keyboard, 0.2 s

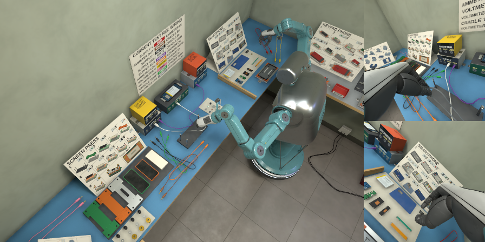R 591 1253 1456, -2 100 -3, -83 0 56, 11, tips 15 28 124, 15 65 125, 6 44 75. L 97 1257 768, -16 93 34, 91 0 42, 0, tips 15 -42 126, 17 -54 126, 7 -45 63. Base. Camera 1474, -1 85 53, 100 1 0

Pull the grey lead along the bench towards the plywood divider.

L> a8 r30 s7 i2 j1
